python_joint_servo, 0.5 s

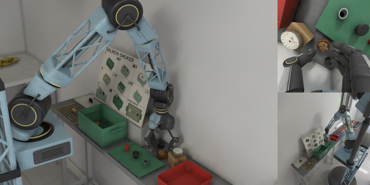R joints 33 38 28 122 -44 26 -100, 612 -103 56, 6 -3 -100, -62 78 -6, 48, tips 0 -37 176, 30 34 178, 0 35 178, -30 35 178. Torso joints 561. Camera -201 -1145 929, 49 76 -42, 85 -53 3
arm.servo_j([0.584, 0.667, 0.491, 2.123, -0.762, 0.460, -1.744])
arm.gripper.move(0.048)
arm.move_thumb(0.000, -0.037, 0.176)
arm.move_index(0.030, 0.034, 0.178)
arm.move_middle(0.000, 0.035, 0.178)
arm.move_ring(-0.030, 0.035, 0.178)
torso.move(0.561)

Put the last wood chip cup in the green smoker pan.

arm.servo_j([0.565, 0.731, 0.474, 2.068, -0.734, 0.505, -1.716])
arm.move_middle(0.000, 0.034, 0.178)
